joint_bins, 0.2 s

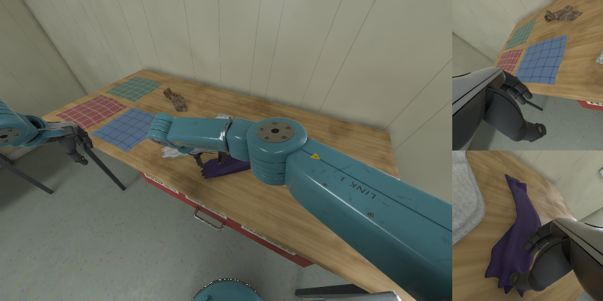R joints 89 -21 -102 42 -115 108 -39, 529 18 847, 0 -2 -100, 20 -98 2, 46, tips 15 16 124, 22 78 125, 4 77 125. L joints 97 75 -89 116 56 -71 65, 515 380 952, 0 0 -100, -95 -30 1, 50, tips 15 -14 124, 21 -79 125, 4 -79 125. Torso joints 260. Base. Head -5 48. Camera 165 -7 1313, 67 -6 -74, -9 -100 0

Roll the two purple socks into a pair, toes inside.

124 127 126 125 127 125 128 122 128 128 128 128 128 128 128 128 128 128 128 128 128 128 128 128 133 128 128 128 128 128 128 128 128 128 128 128 128 128 128 128
